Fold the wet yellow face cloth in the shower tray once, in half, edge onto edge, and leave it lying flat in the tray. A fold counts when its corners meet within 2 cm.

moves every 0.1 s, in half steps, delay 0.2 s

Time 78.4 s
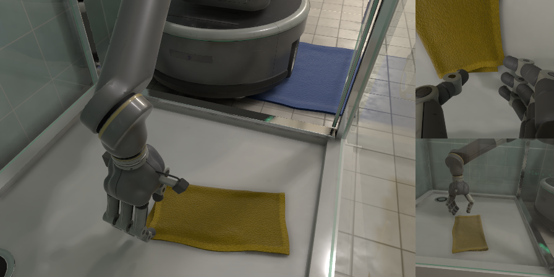C543 R464643349501600509452508412057t500459676i530539678m500539678r470539678e481530430

R485496536497530506500
R492500524497530506500
R497502514497528506500
R498502507498516504500
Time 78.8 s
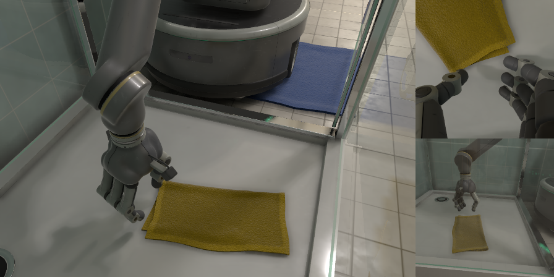C543 R462642357498600506433503426057t500459676i530539678m500539678r470539678e481519433

R499500501
hold
hold
R504514496500498500500
R509528492500494500500
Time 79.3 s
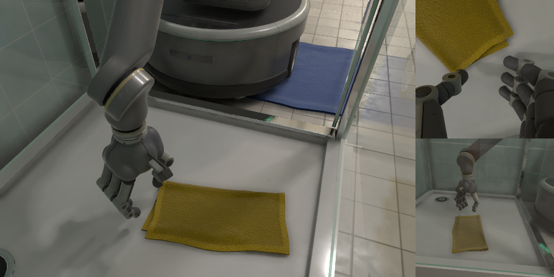C543 R461643358496600505427501431057t500459676i530539678m500539678r470539678e482518433

R510534493500492500500
R506532495497492500500
R503526497497494500500
R500514500t500498500i500502500m500502500r500502500
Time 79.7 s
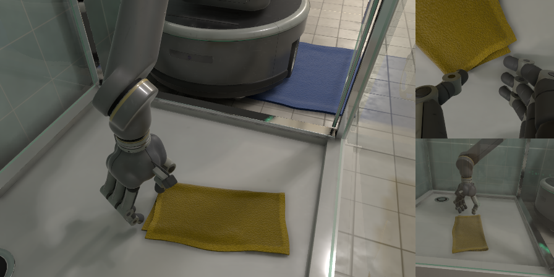C543 R463649356496600505431501428057t500459676i530539678m500539678r470539678e483523431

R500506503500496500500
R501504504500494500500t500496500i500504500m500504500r500504500
R501504504500494500500t500495500i500504500m500503500r500503500
R500504506500494500500t500494499i500505500m500503500r500503500
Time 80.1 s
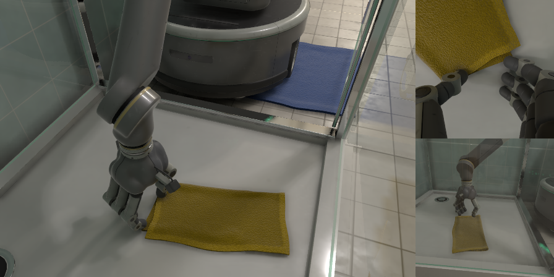C543 R463651356496600504433500426059t500458676i530540678m500540678r470540678e482524431

R500504506500494500500t500493499i500506500m500503500r500503500
R501504507500494500500t500493500i500507500m500503500r500503500
R501502507500494500500t500492500i500507500m500503500r500503500
R500502506t500491500i500508500m500504500r500504500
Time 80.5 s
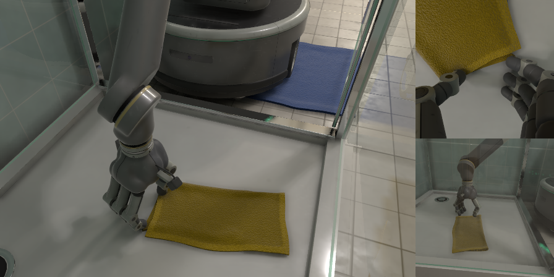C543 R463651357496600504436500423066t500454675i530544678m500544678r470544678e482523432

R498502504501496501500t500492500m500504500r500504500
R498502504501494501500
Ri500498500
Rt500499501i500499500m500499500r500499500
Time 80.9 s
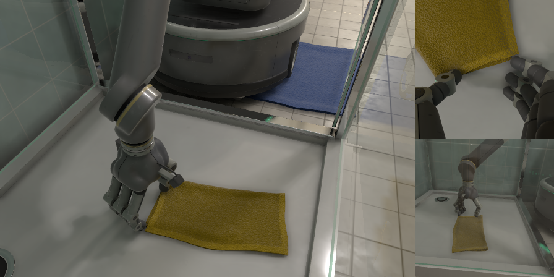C543 R463651358496600504439501420079t500446675i530552678m500548678r470548678e482522432

Rt500506501i500497500m500497500r500497500
Rt500511500i500496500m500495500r500495500
R499500501t500512499i500495500m500495499r500495499
R500492500i500496500m500495499r500495499
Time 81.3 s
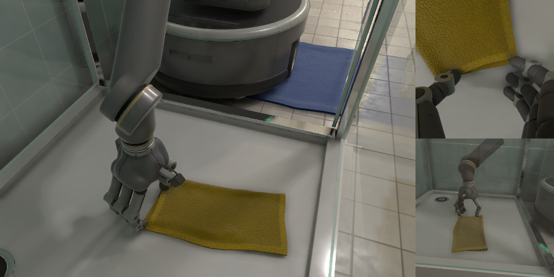C543 R463651358496600504440501420074t500449676i530550678m500546678r470546678e482522432

R500486500t500507500i500495500m500495500r500495500
R500482503499502501500
R501484504499506501500t500504500i500496500m500496500r500496500
R504490507501512501500t500498500i500497500m500501500r500501500
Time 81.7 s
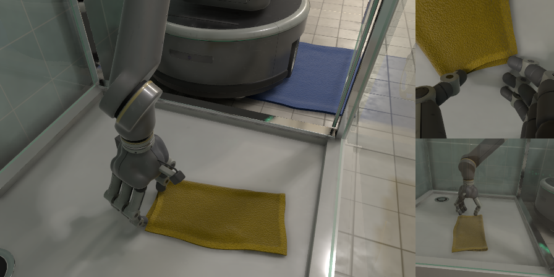C543 R463649358496600504440501420060t500458675i530545678m500541677r470541678e482521432

R505496511504516502500t500501500i500496500m500498500r500498500
R507502513503516503500i500495500
R505506511503514503500i500499500m500500501r500499500
R503512509t500505500i500499500m500498500r500498500
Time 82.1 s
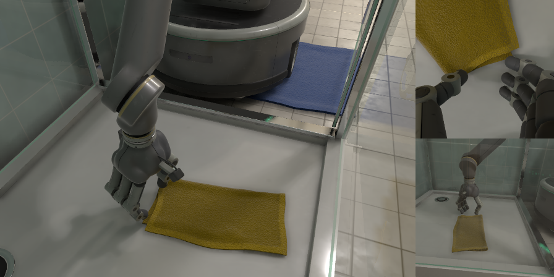C543 R464648361494600506431500427056t500459675i530540678m500539678r470539678e484518433

R501516504501502501500t500501500i500499500m500499500r500499500
R501516501t500504500i500497500m500497500r500497500
R501514499t500499500i500498500m500500501r500500501
Rr500501500
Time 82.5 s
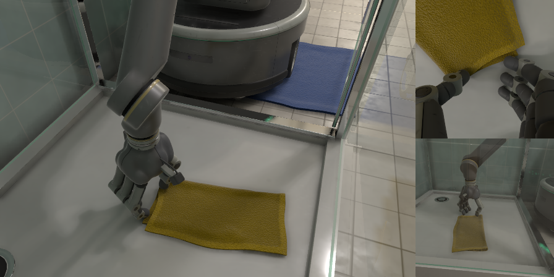C543 R464650362494600507429500430053t500461675i530539678m500538678r470537678e485519432

Rt500498501m500501500r500501500
R501506501501500499500t500498501
hold
hold
R503504503500496500500t500496501i500502501m500502500r500502500
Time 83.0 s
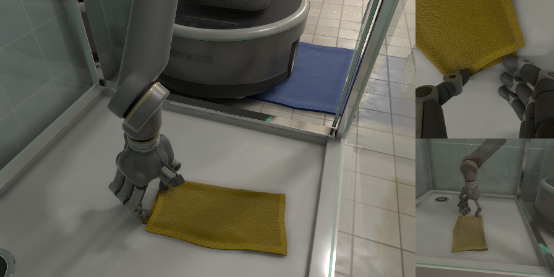C543 R464651362494600507429500430054t500461676i530537678m500538678r470537678e485520432

R501504504500494500500t500494500i500504501m500504500r500504500
R501506504503494500500t500493500i500505501
R503506506503492500500t500493500i500506501m500503500r500503500
R501506507500492500500t500493500i500507501m500503500r500503500
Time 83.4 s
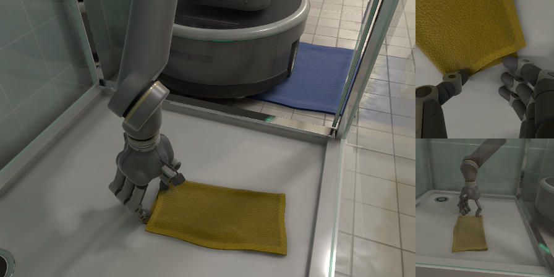C543 R464651362494600506431500428059t500458676i530539678m500540678r470540678e485519432

R501506507500494500500t500492500i500509500m500504500r500504500
R501506507501494499500i500509500r500504500
R500506506503494500500t500494500
hold
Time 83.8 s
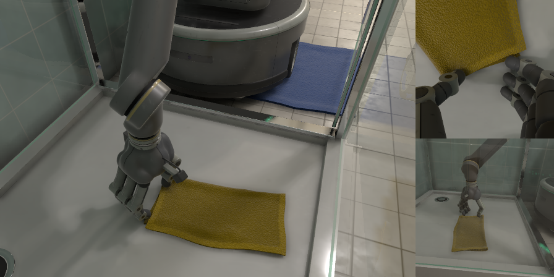C543 R464651363493600506434500425067t500453676i530543678m500543678r470543678e485518433

Rt500497500i500505501
Rt500498500i500503501m500499500r500499500
Rt500505500i500499500m500497500r500497500
R500504503t500509500i500496500m500495500r500495500
R500494503t500511499i500495500m500495499r500495499
R500480503t500508499i500495500
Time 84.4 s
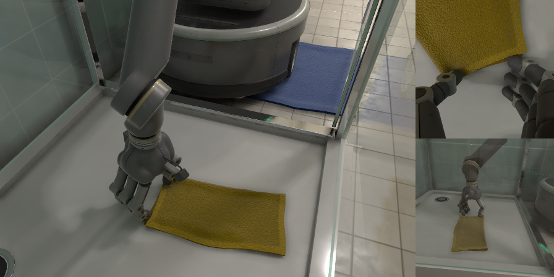C543 R465651363493600506436500423069t500451676i530545678m500543678r470544678e485518433

R499464501t500501500i500501500m500502500r500502500
R497452503t500490501i500509501m500510501r500510501
R493436507499500499500t500484501i500513501m500515501r500515501
R487424512497500497500t500486500i500511500m500512500
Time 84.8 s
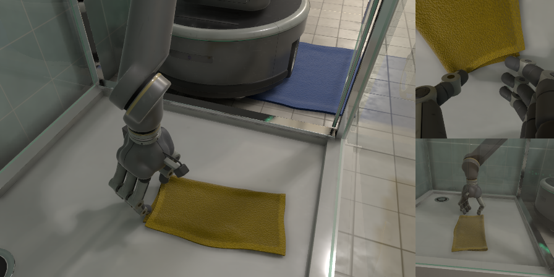C543 R465647364493600507436501423058t500459675i530542678m500540677r470540677e485515434

R480416519497500497500t500491500
R475418529499500496500
R469420534499500496500
R465426538
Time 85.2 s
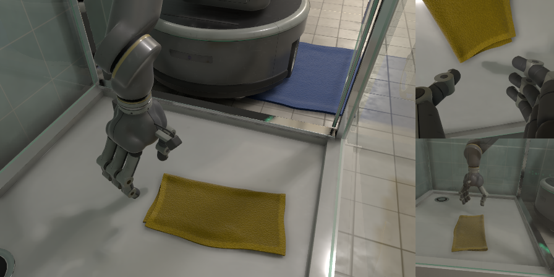C543 R462631366494600504436500423087t500444676i530555678m500554678r470554678e484502440

R460430543499500496500
R457436548499500496500
R457442548497500497500
R459448544
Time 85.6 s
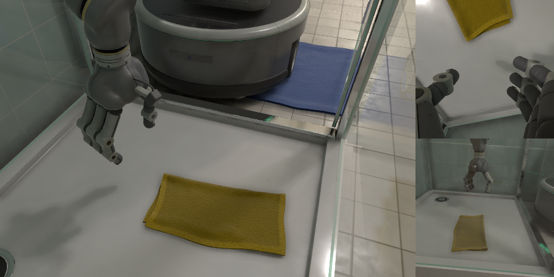C543 R453612376497600502436500423089t500443676i530555678m500555678r470555678e479486454

R462458538500500497500
R472472532499500496500
R485486516
R496496504
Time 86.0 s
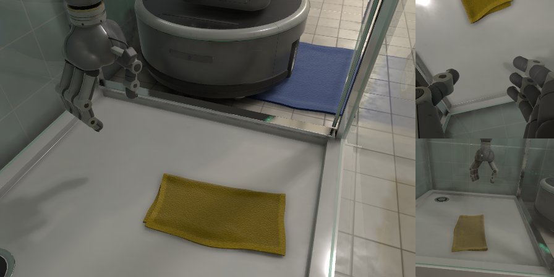C543 R444601386499600500436500423089t500443676i530556678m500555678r470555678e476479464

R500500500
hold
hold
hold
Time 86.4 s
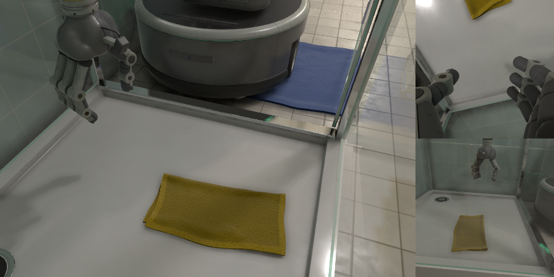C543 R443600387500600500436500423089t500443676i530556678m500555678r470555678e476478464

hold
hold
hold
hold
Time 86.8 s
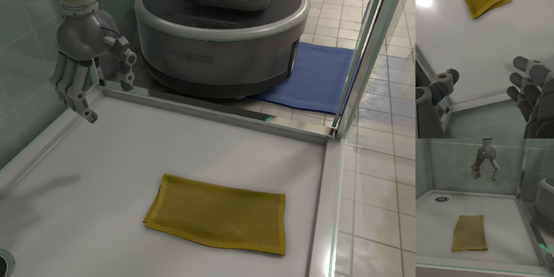C543 R443600387500600500436500423089t500443676i530556678m500555678r470555678e476478464

hold
hold
hold
hold
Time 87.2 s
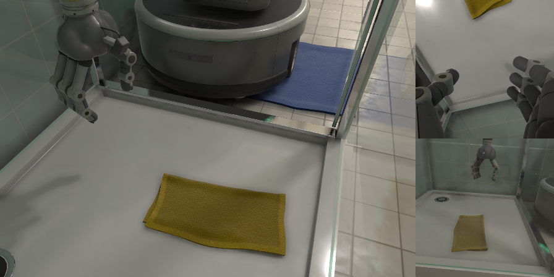C543 R443600387500600500436500423089t500443676i530556678m500555678r470555678e476478464

done
